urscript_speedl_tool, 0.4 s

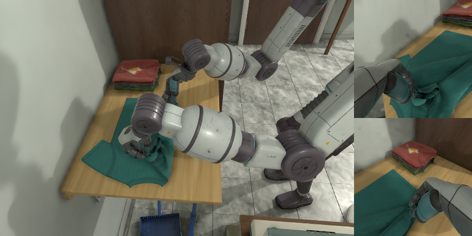R -78 675 729, -26 85 -46, -32 38 87, 0, tips 19 50 151, 29 70 154, 6 72 154. L -164 669 478, 20 98 -2, 94 -19 -27, 0, tips 21 -53 151, 30 -70 155, 6 -62 151. Base. Camera 1491, -5 72 69, 100 7 0

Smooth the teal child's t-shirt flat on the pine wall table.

speedl(in_tool([-0.001, 0.024, -0.010, 0.00, 0.00, 0.00]), a=5) # right
rq_move(255) # right
set_thumb([-0.004, -0.016, 0.007]) # right
set_index([0.001, 0.012, 0.005]) # right
set_middle([0.000, 0.005, 0.002]) # right
speedl(in_tool([-0.001, -0.015, 0.007, 0.00, 0.00, 0.00]), a=5) # left
rq_move(255) # left
set_thumb([-0.001, 0.017, 0.010]) # left
set_index([0.001, -0.012, 0.006]) # left
set_middle([0.000, -0.007, 0.004]) # left
set_base([0.000, 0.000, 0.000])
